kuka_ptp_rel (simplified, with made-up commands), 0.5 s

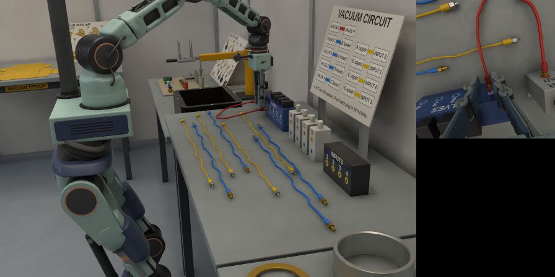R joints -25 58 6 64 -6 59 30, 592 300 75, 0 -1 -100, -2 100 -1, 22. Torso joints 391. Base. Camera 92 -1393 564, 16 93 -34, 98 -19 -5

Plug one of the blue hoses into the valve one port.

PTP_REL {A1 13.45, A2 -16.20, A3 9.33, A4 25.02, A5 -6.88, A6 -7.92, A7 -39.82}
GRIP(49.5)
